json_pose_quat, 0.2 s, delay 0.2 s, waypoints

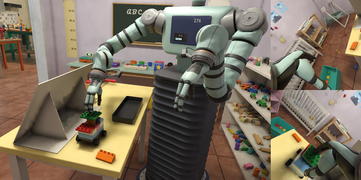R 499 -191 137, 0 0 -100, 94 34 0, 57, tips 12 4 104, 18 74 105, 4 73 106. L 471 172 261, 0 0 -100, -100 0 0, 81, tips 13 10 103, 18 -89 104, 3 -90 105. Base. Camera 938 341 457, -75 -57 -33, -61 79 5
{"right": {"position": [0.499, -0.191, 0.137], "rotation": [0.001, 0.572, 0.820, -0.001], "gripper": 0.057, "thumb": [0.012, 0.004, 0.104], "index": [0.018, 0.074, 0.105], "middle": [0.004, 0.073, 0.106]}, "left": {"position": [0.471, 0.172, 0.261], "rotation": [0.001, -0.707, 0.707, 0.002], "gripper": 0.081, "thumb": [0.013, 0.010, 0.103], "index": [0.018, -0.089, 0.104], "middle": [0.003, -0.090, 0.105]}, "base": [0.000, 0.000, 0.000]}

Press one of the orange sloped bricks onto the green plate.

{"right": {"position": [0.500, -0.193, 0.159], "gripper": 0.066, "thumb": [0.012, -0.002, 0.104], "index": [0.018, 0.081, 0.105], "middle": [0.003, 0.081, 0.105]}, "left": {"position": [0.471, 0.172, 0.260], "rotation": [0.000, -0.707, 0.707, 0.001]}}
